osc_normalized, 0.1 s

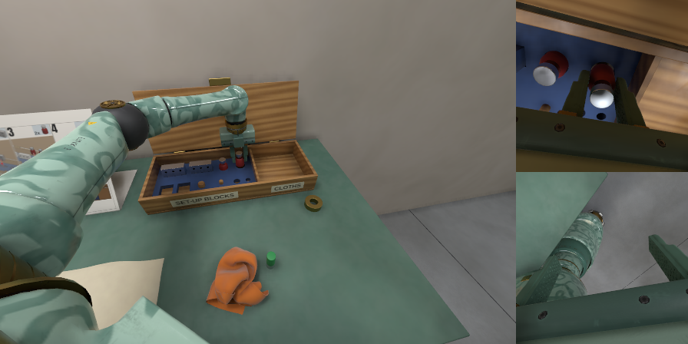R 298 -285 1107, 0 0 -100, 0 -100 0, 110. L 605 328 918, -1 -1 -100, 60 -80 0, 31. Base. Head 26 43. Camera 154 36 1346, 66 32 -68, 43 -90 0

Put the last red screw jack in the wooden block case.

[0.000, 0.000, 0.000, 0.000, 0.000, 0.000, -1.00, 0.003, -0.002, -0.007, 0.002, -0.009, -0.004, 1.00, 0.000, 0.000, 0.000, 0.000, 0.000]
